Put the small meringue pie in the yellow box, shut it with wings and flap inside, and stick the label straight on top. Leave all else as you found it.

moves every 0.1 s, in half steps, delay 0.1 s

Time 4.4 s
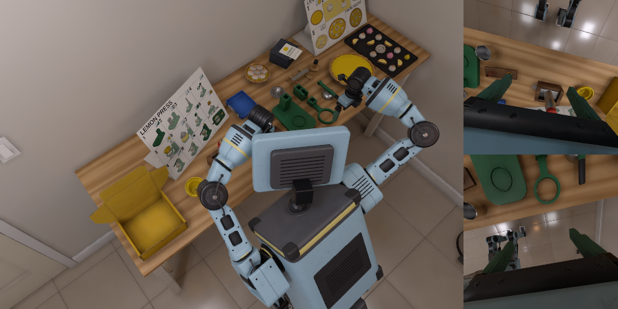C561 R623817478500600500578500563110e676778426 L526803426500600501422500438110e483778368

hold
R500496500 L500496500
R502484499e508502509 L502484499e498502510
R502470499e511494515 L501470497e498498516
R500460500e508482514 L502460499e503486512
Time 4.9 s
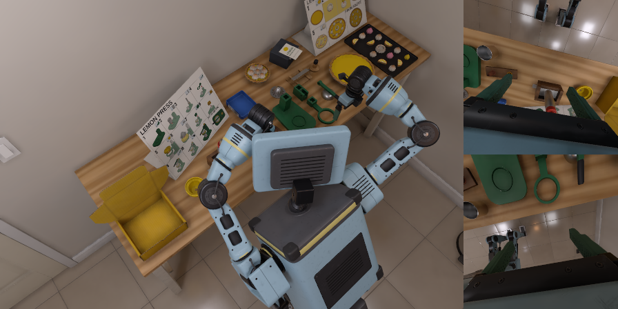C561 R623814478500600500578500563110e677778427 L526801425500600501422500438110e483778369

R499452498500500500500e505474511 L500452500501500502500e510476509
R499452498e503468507 L500450500e511470504
R500454500e502466505 L500454500e509464500
R501458502e502466504 L500458500e507460497
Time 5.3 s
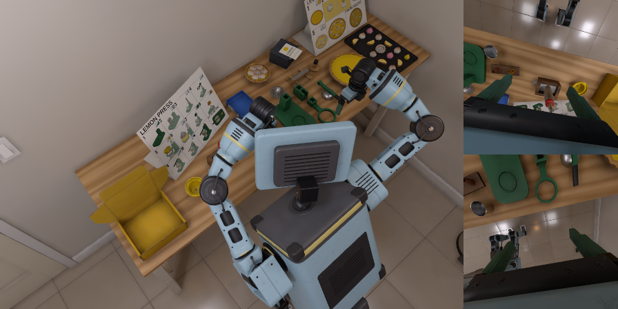C561 R623804478500600500578500563110e678773429 L526790425499600501422500437110e485773371

R500460500e503466503 L500460500e507460495
R500458500e502466504 L500458500e507460495
R500458500e502466504 L500458500e507460495
R500460500e501466502 L500460500e507460495
